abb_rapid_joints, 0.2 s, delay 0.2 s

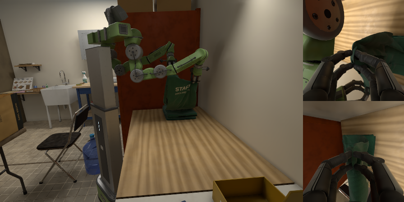R joints 47 5 81 31 154 155 -146, 499 -431 353, 37 46 -81, -51 -63 -59, 0, tips 19 -9 145, 18 6 143, -18 7 144, -18 -9 145. L joints -51 36 65 16 83 -136 -14, 338 -334 423, -33 -41 -85, 53 66 -53, 1, tips 18 8 144, 18 -10 145, -18 -7 144, -18 7 144. Torso joints 811. Base. Camera -613 -1181 533, 63 74 -25, 75 -66 -5
T_ROB_R: MoveAbsJ [46.9,4.6,81.4,30.7,153.9,155.3,-146.1], vmax, fine, tool0;
T_ROB_R: g_MoveTo 0.0;
T_ROB_R: Set_thumb [18.7,-8.7,144.7];
T_ROB_R: Set_index [18.4,6.1,143.4];
T_ROB_R: Set_middle [-18.4,7.0,144.1];
T_ROB_R: Set_ring [-18.4,-8.8,145.1];
T_ROB_L: MoveAbsJ [-51.4,35.9,65.4,16.1,83.5,-135.7,-13.9], vmax, fine, tool0;
T_ROB_L: g_MoveTo 1.4;
T_ROB_L: Set_thumb [18.2,7.9,144.1];
T_ROB_L: Set_index [18.4,-9.5,145.0];
T_ROB_L: Set_middle [-18.4,-6.8,144.1];
T_ROB_L: Set_ring [-18.4,7.4,144.3];
Set_torso [811.4];
Set_base [0.0,0.0,0.0];

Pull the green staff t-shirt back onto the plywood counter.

T_ROB_R: MoveAbsJ [47.0,4.6,81.5,30.6,153.8,155.4,-146.3], vmax, fine, tool0;
T_ROB_R: Set_thumb [18.7,11.5,133.5];
T_ROB_R: Set_index [18.4,-20.3,127.3];
T_ROB_R: Set_middle [-18.4,-21.5,127.0];
T_ROB_R: Set_ring [-18.4,22.2,126.1];
T_ROB_L: MoveAbsJ [-51.4,35.5,65.5,16.3,83.7,-135.3,-14.1], vmax, fine, tool0;
T_ROB_L: g_MoveTo 0.0;
T_ROB_L: Set_thumb [18.2,-11.4,133.4];
T_ROB_L: Set_index [18.4,20.4,126.8];
T_ROB_L: Set_middle [-18.4,20.6,127.3];
T_ROB_L: Set_ring [-18.4,-20.3,127.1];
